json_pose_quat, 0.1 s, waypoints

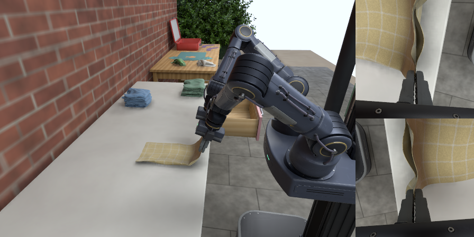R 454 -72 891, 22 2 -98, 97 3 22, 2. L 450 57 887, 32 -1 -95, -95 -2 -32, 2. Base. Camera 379 878 1457, 18 -87 -46, -98 -19 -3
{"right": {"position": [0.454, -0.072, 0.891], "rotation": [0.072, 0.692, 0.713, 0.085], "gripper": 0.002}, "left": {"position": [0.450, 0.057, 0.887], "rotation": [0.112, -0.706, 0.689, -0.119], "gripper": 0.002}, "base": [0.000, 0.000, 0.000]}

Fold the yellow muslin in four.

{"right": {"position": [0.462, -0.071, 0.900], "rotation": [0.078, 0.691, 0.713, 0.090], "gripper": 0.000}, "left": {"position": [0.459, 0.057, 0.895], "rotation": [0.082, -0.710, 0.694, -0.087], "gripper": 0.000}}
